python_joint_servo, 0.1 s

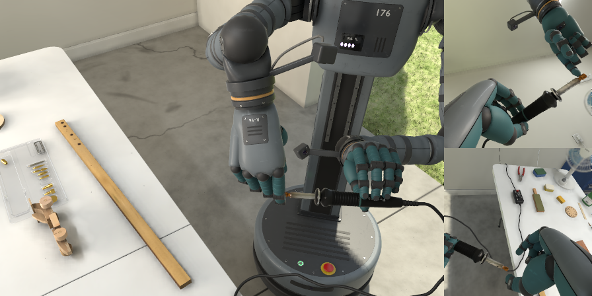R joints 89 19 -43 53 62 -99 23, 578 -124 274, -27 23 -93, 96 13 -25, 23, tips 15 22 125, 15 75 126, 6 43 74, -10 40 66, -22 39 60. L joints 35 12 -64 96 97 71 -91, 545 8 236, 99 13 -10, -10 0 -100, 16, tips 14 -30 124, 21 -60 125, 4 -60 126, -13 -59 122, -28 -57 109. Torso joints 637. Camera 1064 -104 771, -73 -17 -67, -22 98 0
right.servo_j([1.548, 0.336, -0.748, 0.918, 1.086, -1.720, 0.410])
right.gripper.move(0.023)
right.move_thumb(0.015, 0.022, 0.125)
right.move_index(0.015, 0.075, 0.126)
right.move_middle(0.006, 0.043, 0.074)
right.move_ring(-0.010, 0.040, 0.066)
right.move_little(-0.022, 0.039, 0.060)
left.servo_j([0.616, 0.215, -1.125, 1.676, 1.694, 1.231, -1.581])
left.gripper.move(0.016)
left.move_thumb(0.014, -0.030, 0.124)
left.move_index(0.021, -0.060, 0.125)
left.move_middle(0.004, -0.060, 0.126)
left.move_ring(-0.013, -0.059, 0.122)
left.move_little(-0.028, -0.057, 0.109)
torso.move(0.637)

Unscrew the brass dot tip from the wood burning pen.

right.servo_j([1.547, 0.342, -0.741, 0.908, 1.092, -1.720, 0.400])
right.gripper.move(0.018)
right.move_thumb(0.015, 0.021, 0.125)
right.move_index(0.015, 0.072, 0.126)
right.move_middle(0.006, 0.044, 0.074)
right.move_ring(-0.010, 0.041, 0.066)
right.move_little(-0.021, 0.039, 0.059)
left.servo_j([0.616, 0.215, -1.124, 1.677, 1.693, 1.232, -1.580])
left.gripper.move(0.001)
left.move_thumb(0.015, -0.050, 0.118)
left.move_index(0.021, -0.050, 0.122)
left.move_middle(0.005, -0.056, 0.124)
left.move_ring(-0.012, -0.055, 0.120)
